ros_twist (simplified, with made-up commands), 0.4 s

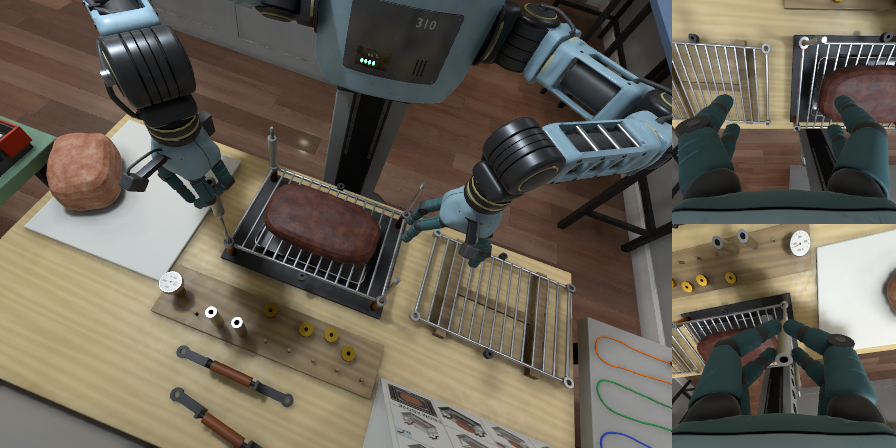R 462 -279 285, 0 1 -100, -37 -93 -1, 1, tips 19 -10 129, 19 7 129, -19 15 131, -19 -16 131. L 452 130 253, 1 -1 -100, -20 -98 1, 105, tips 18 61 131, 19 -61 131, -19 -61 131, -19 61 131. Base. Camera 741 -85 744, -50 5 -87, -13 98 13

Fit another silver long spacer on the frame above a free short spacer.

right_twist: {linear: {x: 0.000, y: 0.000, z: -0.036}, angular: {x: 0.00, y: 0.00, z: 0.00}}
right_gripper: {position: 0.001}
right_thumb: {thumb_x: 0.000, thumb_y: 0.000, thumb_z: 0.000}
right_index: {index_x: 0.000, index_y: 0.000, index_z: 0.000}
right_middle: {middle_x: 0.000, middle_y: 0.000, middle_z: 0.000}
right_ring: {ring_x: 0.000, ring_y: 0.000, ring_z: 0.000}
left_twist: {linear: {x: 0.000, y: 0.000, z: 0.000}, angular: {x: 0.00, y: 0.00, z: 0.00}}
left_gripper: {position: 0.105}
left_thumb: {thumb_x: 0.000, thumb_y: 0.000, thumb_z: 0.000}
left_index: {index_x: 0.000, index_y: 0.000, index_z: 0.000}
left_middle: {middle_x: 0.000, middle_y: 0.000, middle_z: 0.000}
left_ring: {ring_x: 0.000, ring_y: 0.000, ring_z: 0.000}
cmd_vel: {linear: {x: 0.000, y: 0.000}, angular: {z: 0.000}}
